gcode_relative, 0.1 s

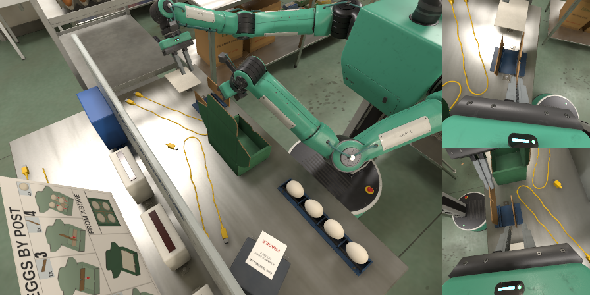R 699 -394 145, -5 58 -81, 100 8 0, 25. L 619 -238 103, 5 -57 -82, -100 -9 1, 2. Base. Camera 967 360 726, -28 -52 -81, -87 49 -2

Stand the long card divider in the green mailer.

T2 G91 G1 X4.1 Y19.1 Z7.8 A0.0 B0.0 C0.0 S3.9
